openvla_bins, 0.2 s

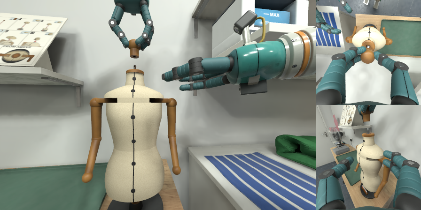R 46 -54 228, -85 8 52, 52 -4 85, 70, tips 0 -44 145, 12 42 147, -12 43 147. L -65 -168 283, 3 100 4, -99 4 -11, 20, tips 0 20 144, 12 -13 145, -12 -22 146. Base. Head 10 2. Camera 1118, 0 -100 -3

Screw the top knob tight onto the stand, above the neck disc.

105 114 138 133 142 137 141 128 128 128 128 128 128 128 128 128 128 128 128 128 128 128 11 128 128 128 128 128 128 128 128 128 128 128 128 128 128
